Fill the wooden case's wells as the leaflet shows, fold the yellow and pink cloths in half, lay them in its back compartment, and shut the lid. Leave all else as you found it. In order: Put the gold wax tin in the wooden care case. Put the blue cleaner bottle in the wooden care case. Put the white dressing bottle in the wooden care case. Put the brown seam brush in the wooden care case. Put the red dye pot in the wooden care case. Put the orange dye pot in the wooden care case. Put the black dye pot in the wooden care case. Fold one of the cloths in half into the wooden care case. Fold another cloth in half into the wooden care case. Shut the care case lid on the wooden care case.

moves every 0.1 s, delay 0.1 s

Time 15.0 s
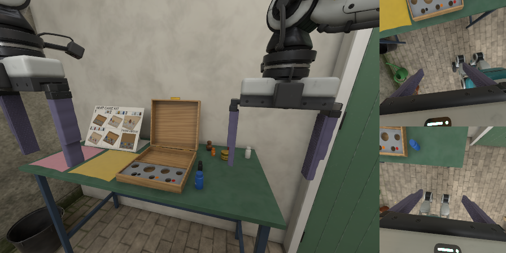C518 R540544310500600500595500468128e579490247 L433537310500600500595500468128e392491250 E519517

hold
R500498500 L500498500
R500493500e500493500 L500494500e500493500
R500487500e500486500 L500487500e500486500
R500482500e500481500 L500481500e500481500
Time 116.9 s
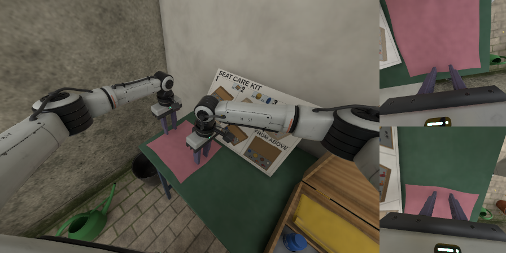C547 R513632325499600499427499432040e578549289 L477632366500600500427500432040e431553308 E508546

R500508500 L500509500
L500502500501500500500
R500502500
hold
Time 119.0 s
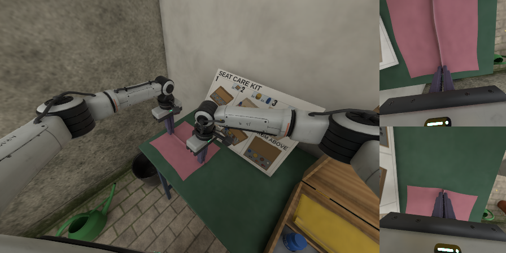C547 R514635326500600500427500432003e577551289 L477635366500600501427500432003e431555308 E508546

R500486499 L500486500
R499469500 L500469499
R500457501 L500456500
R500454500 L500453499
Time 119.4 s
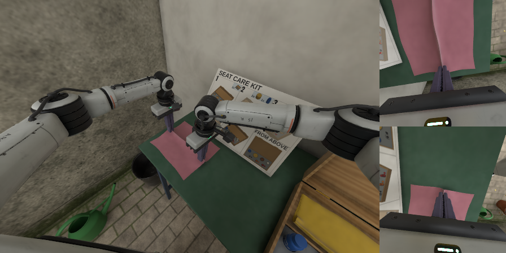C547 R513628325500600500426499432003e578547289 L477629366500600501427500432003e430552308 E508546

R500453500 L500453500e496474502
R500453500 L500454500499500500500
R501453500 L500453499
R504453500500499500500 L502453498499499500500
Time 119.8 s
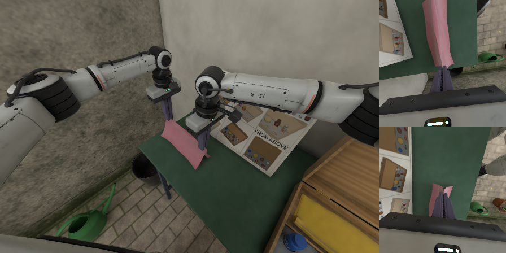C547 R513608325499600500427499432003e580537290 L477608366500600501427501432003e428542309 E508546

R513455501500496500500 L507454494500495500500
R523457502500491500500 L512456490500491500500
R535464504500487500500 L519463485500487500500
R543472505499484500500 L524472481499484500500
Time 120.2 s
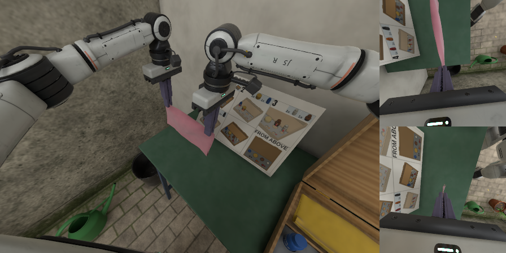C547 R519587326499600500431500427003e584527288 L480587363500600501432501427003e429533309 E508546

R545479506499482499500e527490486 L526479478499482500500e510487500
R544483507500482499500 L527483478500482500500
R544484507500482500500 L528485477500482500500
R543485507500482500500 L529485477499482500500
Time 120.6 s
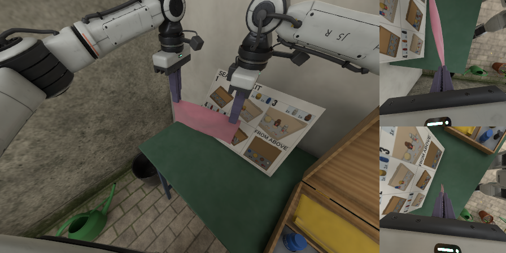C547 R539577328500600500453500412003e596523282 L491577354500600501453501412003e433528309 E508546

R538487507500484499500 L527487479499484500500e514485498
R530489506500487499500 L523489482500487500500e512483497
R516494503500492500500 L513493490500492500500
R505498502
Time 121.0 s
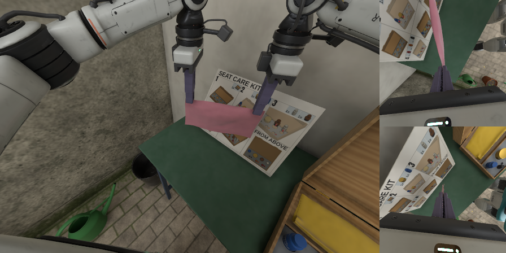C547 R555571331499600500475500403003e604522277 L503571345500600501476501403003e440522308 E508546

R500500501
R499500500500500499500
hold
hold
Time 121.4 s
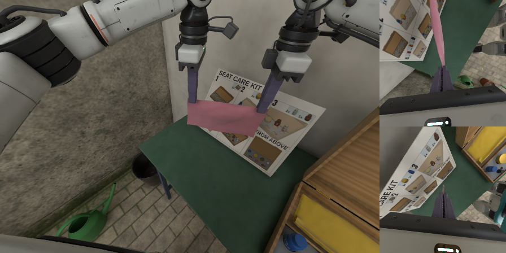C547 R556570332499600500478500402003e604522276 L504570344500600501478500402003e441521308 E508546

hold
B500500496
B500500488
B500500479
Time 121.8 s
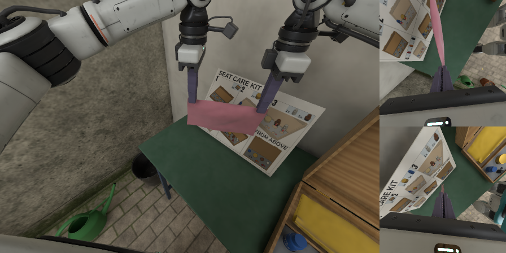C547 R556570332500600500478500402003e604522276 L504570344500600500478500402003e441521308 E508546

B500500471
R501500500 L501500500 B500500463
L501500500 B500500456
R501500499 B500500449
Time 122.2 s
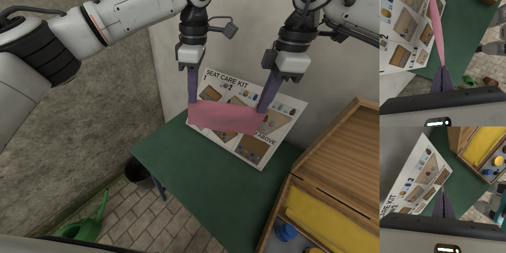C547 R557570332500600500478500403003e604522276 L504570344500600500478500402003e441521308 E508546

L501500499 B500500443
B500500437
R501500500 L501500500 B500500432
B500500428
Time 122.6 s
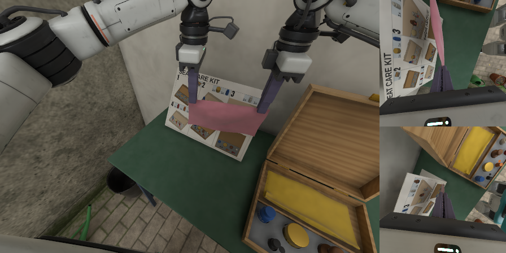C547 R557570331500600500478500403003e604522276 L504570344500600500478500402003e441521308 E508546

L500500500500501500500 B500500425
B500500422
B500500421
R500500499500501500500 B500500420
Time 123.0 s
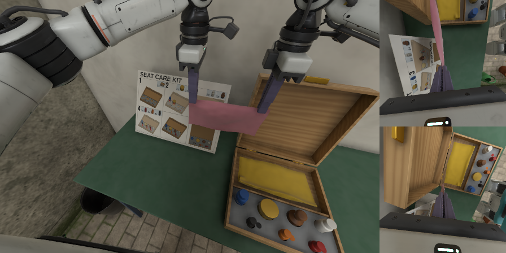C547 R557570331500600500478500402003e605522276 L504570344500600500477500403003e441521308 E508546

B500500420
R500500500 B500500421
B500500423
B500500426
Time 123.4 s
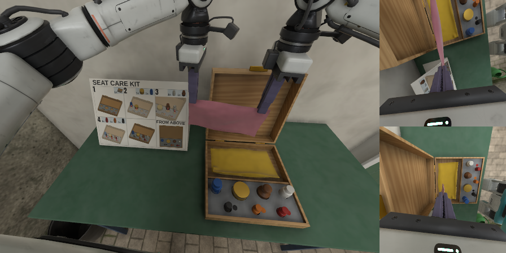C547 R557570331499600500477500403003e605522276 L504570344500600500477500403003e441521308 E508546

B500500429
B500500434
B500500439
R499500500 B500500445
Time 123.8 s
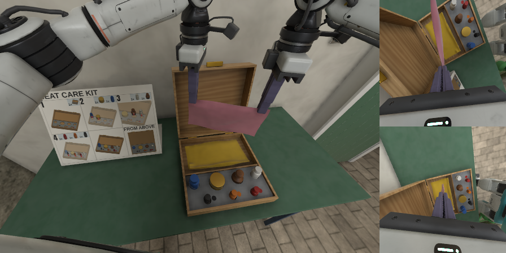C547 R557570331499600500477500403003e605522276 L504570344500600500477500403003e441521308 E508546

B500500452
B500500459
B500500466
L499500500 B500500474
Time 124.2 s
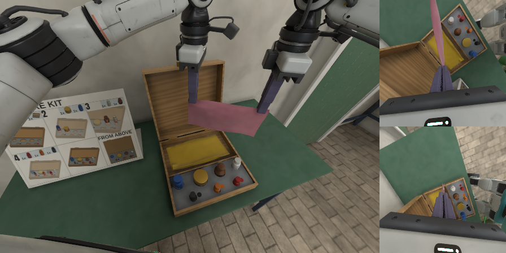C547 R557570331499600500477500403003e604522276 L504570344500600500477500403003e441521308 E508546

R499500500 B500500482
R498500501499499499500 L498500500500499499500 B500500491
hold
R499500500500500500500
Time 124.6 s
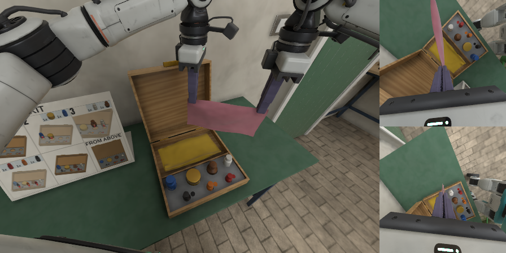C547 R556570332500600500478499403003e604522277 L504570344500600500478500403003e440522308 E508546

hold
hold
hold
hold
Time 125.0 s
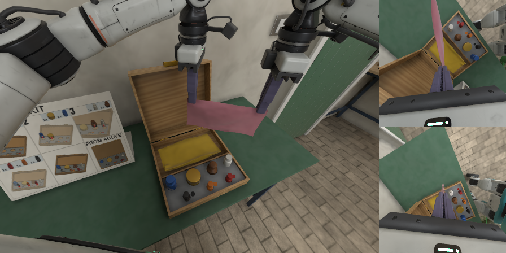C547 R556570331500600500478500403003e604522277 L504570344500600500478500402003e440522308 E508546

hold
R490505509502494500500 L488505498502495500500
R478511519505488500500 L474510496504489501500
R470515524506485500500 L466513495505485501500
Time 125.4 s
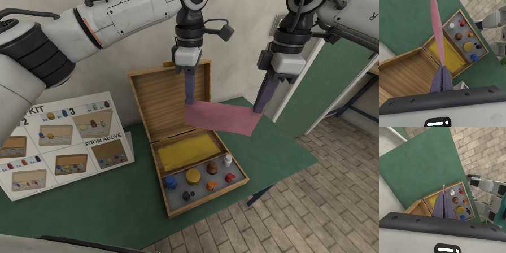C547 R553572334499600502484502401003e602522278 L500572343500600503483503401003e437522308 E508546

R468515525507484500500 L466514494506483500500
R468515526507483501500 L468514493506483500500
R466515526507483501500 L468514493506483501500
R464515526507483501500 L469515494506483501500e469503490
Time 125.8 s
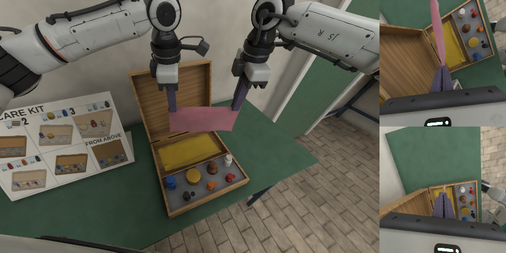C547 R539579346497599511509511401003e593525284 L486578341498599512509512401003e420526306 E508546

R464515526507483501500 L470516494505483501500
R466513524507484501500 L473514495505485501500
R470511520506487501500 L478513496504487501500
R482506512504493500500 L487507497502492500500
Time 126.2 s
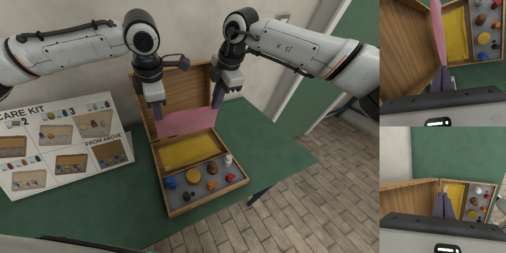C547 R524585356493598519533520408003e581529289 L473584338493598520532521408003e408528302 E508546

R494501504502498500500 L496502499
L500500500
L501500500500500501500
hold
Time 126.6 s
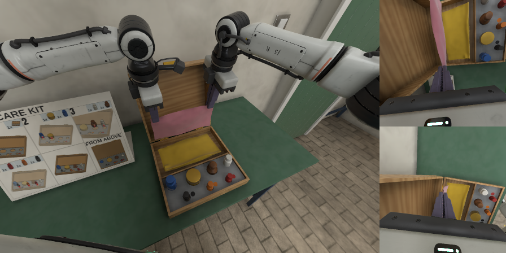C547 R521586358492598521536522409003e577530290 L471586338492598521536522410003e405529301 E508546

hold
hold
hold
L499500500
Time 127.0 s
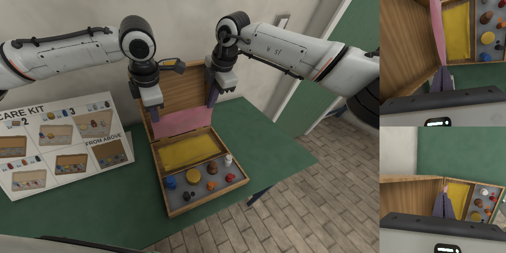C547 R521586358492597521536522409003e577530290 L471586338491597521536523410003e406529301 E508546

hold
hold
hold
hold
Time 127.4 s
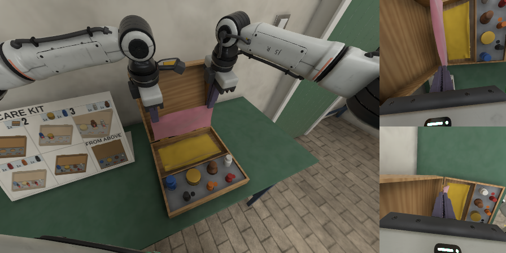C547 R521586358492597521536522409003e577530290 L471586338491597521536523410003e405529301 E508546

hold
R500502500 L500502500
R499512503501499501500 L499512503501500500500
R498524506502499501500 L497523506502500500500
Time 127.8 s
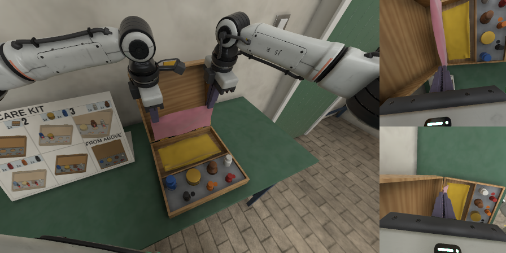C547 R521587358492597521536523410003e577530290 L471587338491597521536523410003e405529301 E508546

R498530505 L498529505
R498530502501500500500 L499530502501500501500
R501528497500500500500 L501529497500500500500
R504526492498500500500 L504526492498500499500
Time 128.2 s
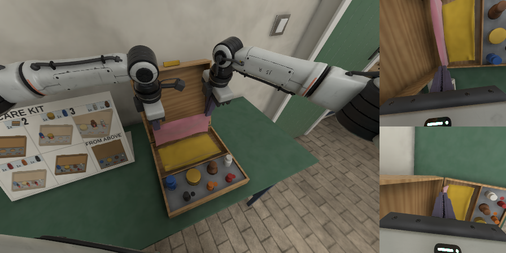C547 R520599360491597522537524410003e578536290 L470599340491597523536524410003e405535301 E508546

R505524488497500499500 L505524487497500499500e499508500
R506523485497500498500 L507522485497500498500
R507521483496500498500 L507521484496500498500
R507520482496500499500 L507520483496500498500
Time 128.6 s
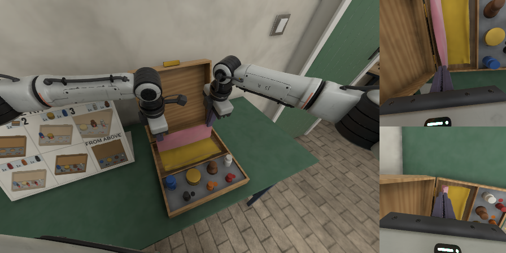C547 R523610354493598518537520409003e581541289 L472610334493598518537520409003e405539301 E508546

R507520483495500499500 L507520483496500498500
R507520483494500498500 L507519483495500498500
R507518483494500497500 L507518483494500498500
R507517483493500497500 L506517483493500497500
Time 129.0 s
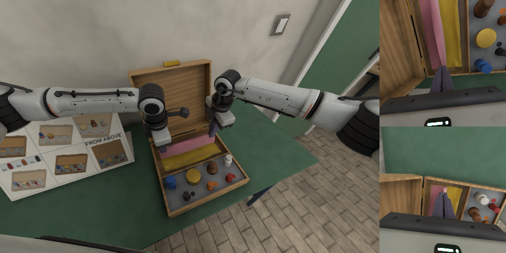C547 R526619346495599511537512408003e583545288 L475619326495599511537512408003e405544301 E508546

R506516483492500497500 L506516483492500496500
R506515484492500496500 L506516484491500496500
R506515484492500496500 L507516485492500497500
R506515485492500497500 L507514485493500497500
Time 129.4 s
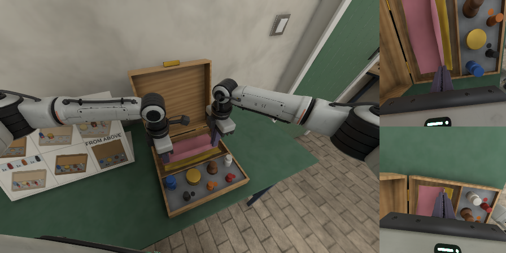C547 R528626339501600499538499407003e582548288 L478626319501600499537499407003e405549301 E508546

R505509491 L504508490495500498500
hold
L500500500
hold
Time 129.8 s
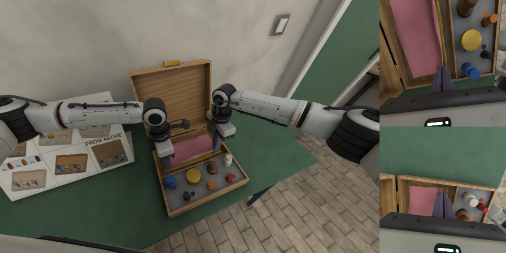C547 R530629336502600494537493407003e582550288 L480629316503600493537493408003e406552300 E508546

R500500500500500500517 L500500500501500500517
L500500500
L500500500500500500500
hold
hold
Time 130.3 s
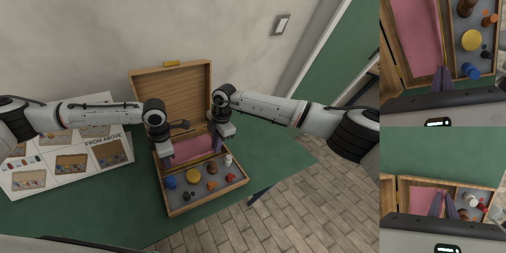C547 R530629336502600494537493407020e582550288 L480629316503600494537493407015e406552300 E508546

hold
R500498500 L500498500
R500484500 L500484500e498489501
R502469500 L500468501500499500500
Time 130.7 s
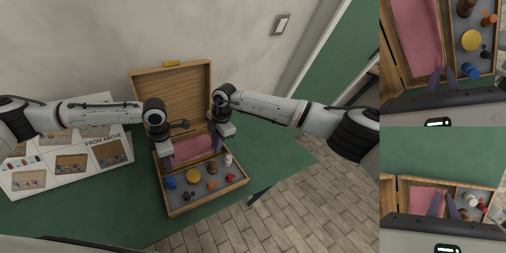C547 R530628335503600494537493408020e582550288 L480628315503600493537493407020e406552300 E508546

R511460500 L501456506501496500500
R522460499 L502452511502491500500
R535469499501500500500 L503456517503487500500
R545481498502500501500 L504463520503484499500
